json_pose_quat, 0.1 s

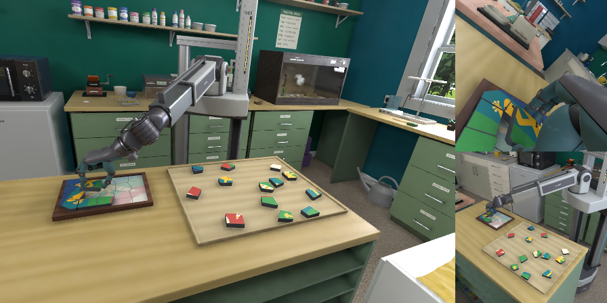R 736 -270 64, 6 -24 -97, 24 -94 25, 41, tips 15 16 122, 24 73 123, 6 71 122, -8 29 64, -17 31 56. Base. Camera 1405 137 490, -92 0 -38, -4 100 9
{"arm": {"position": [0.736, -0.270, 0.064], "rotation": [0.126, 0.984, 0.124, 0.015], "gripper": 0.041, "thumb": [0.015, 0.016, 0.122], "index": [0.024, 0.073, 0.123], "middle": [0.006, 0.071, 0.122], "ring": [-0.008, 0.029, 0.064], "little": [-0.017, 0.031, 0.056]}, "base": [0.000, 0.000, 0.000]}

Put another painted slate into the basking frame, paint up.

{"arm": {"position": [0.736, -0.272, 0.057], "rotation": [0.132, 0.984, 0.118, 0.014], "gripper": 0.026, "thumb": [0.016, 0.028, 0.120], "index": [0.023, 0.065, 0.122], "middle": [0.006, 0.067, 0.121], "ring": [-0.008, 0.029, 0.062], "little": [-0.016, 0.031, 0.057]}}
